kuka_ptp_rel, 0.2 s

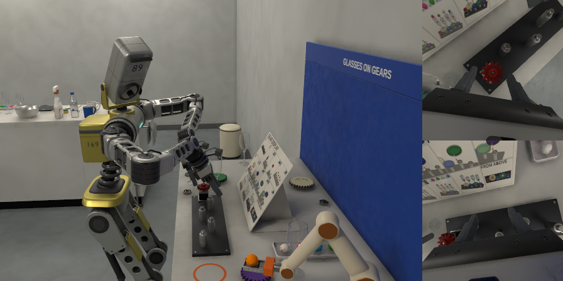R joints 89 63 -94 133 -122 76 71, 425 -212 144, 50 3 -87, 5 -100 0, 66. L joints 95 22 -108 123 -122 57 62, 363 -40 102, 31 -39 -87, -78 -63 0, 67. Torso joints 413. Base. Camera 383 -1530 769, 1 95 -31, 100 -2 -2

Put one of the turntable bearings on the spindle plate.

R: PTP_REL {A1 -1.34, A2 -6.48, A3 0.28, A4 3.29, A5 -2.36, A6 4.19, A7 7.01}
L: PTP_REL {A1 3.86, A2 4.68, A3 1.72, A4 5.00, A5 6.50, A6 1.49, A7 -3.27}
